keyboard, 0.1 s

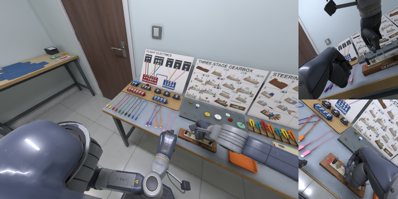R 251 510 254, -9 100 2, 26 0 97, 1, tips 18 34 107, 19 56 109, 7 45 62, -10 42 56, -22 42 51. L 130 504 234, 39 65 66, -19 75 -63, 0, tips 21 -44 80, 18 -48 125, 6 -43 74, -10 -40 66, -22 -38 60. Base. Camera 573, 0 70 71, 100 0 0

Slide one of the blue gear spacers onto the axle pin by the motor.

R> f5 x1
